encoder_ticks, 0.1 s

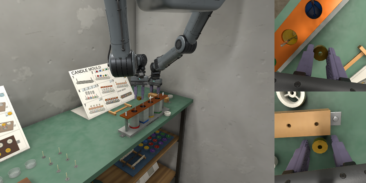R joints 20 -1 7 44 9 -63 49, 492 -274 15, 0 0 -100, 89 46 0, 45. L joints -3 -3 -34 87 -33 -98 32, 274 2 123, -16 11 -98, 59 81 0, 28. Torso joints 728. Base. Camera -549 508 521, 80 -48 -35, -51 -86 0
2278,2031,2130,2543,2146,1329,2605,45,2011,2014,1660,3035,1668,933,2408,28,728,0,0,2048

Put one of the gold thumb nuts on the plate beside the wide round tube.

2276,2031,2129,2546,2146,1328,2605,45,1903,2043,1716,3198,1640,865,2364,23,728,0,0,2048
